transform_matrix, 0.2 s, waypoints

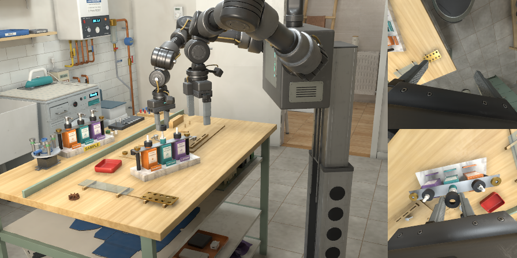R 563 -98 186, 0 0 -100, 77 64 0, 33. L 420 291 335, 0 0 -100, -39 92 0, 110. Base. Camera 453 1598 709, -1 -95 -30, -100 2 -3
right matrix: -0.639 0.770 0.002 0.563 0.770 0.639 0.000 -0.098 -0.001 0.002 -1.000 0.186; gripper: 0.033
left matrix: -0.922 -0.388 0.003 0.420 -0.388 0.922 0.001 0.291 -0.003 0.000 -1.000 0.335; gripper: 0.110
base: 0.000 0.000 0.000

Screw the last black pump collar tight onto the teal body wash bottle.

right matrix: -0.639 0.769 0.001 0.563 0.769 0.639 -0.001 -0.097 -0.002 0.000 -1.000 0.186; gripper: 0.000
left matrix: -0.921 -0.388 0.003 0.420 -0.388 0.922 0.001 0.292 -0.003 0.000 -1.000 0.335
